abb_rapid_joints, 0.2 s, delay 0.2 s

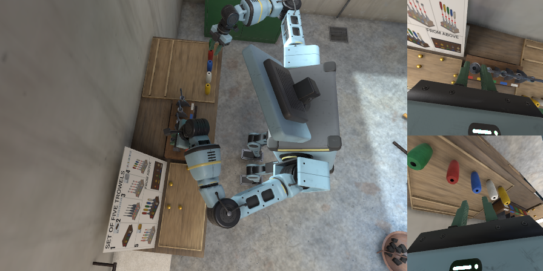R joints 98 90 -68 116 101 -72 -21, 436 -415 178, 29 30 -91, -72 69 0, 32. L joints 130 34 -88 105 -104 87 71, 565 135 275, 50 0 -87, 0 -100 0, 25. Torso joints 423. Base. Camera 425 428 1282, 1 -31 -95, -99 -11 2
T_ROB_R: MoveAbsJ [98.3,90.1,-67.8,116.0,101.3,-72.1,-21.0], vmax, fine, tool0;
T_ROB_R: g_MoveTo 32.3;
T_ROB_L: MoveAbsJ [129.5,34.4,-87.6,105.3,-103.6,87.3,71.0], vmax, fine, tool0;
T_ROB_L: g_MoveTo 24.9;
Set_torso [423.1];
Set_base [0.0,0.0,0.0];

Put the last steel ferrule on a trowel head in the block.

T_ROB_R: MoveAbsJ [98.3,90.1,-67.8,116.0,101.2,-72.1,-21.0], vmax, fine, tool0;
T_ROB_L: MoveAbsJ [126.6,34.9,-89.0,107.0,-106.9,85.4,72.7], vmax, fine, tool0;
T_ROB_L: g_MoveTo 0.4;
Set_base [-0.1,0.1,0.0];
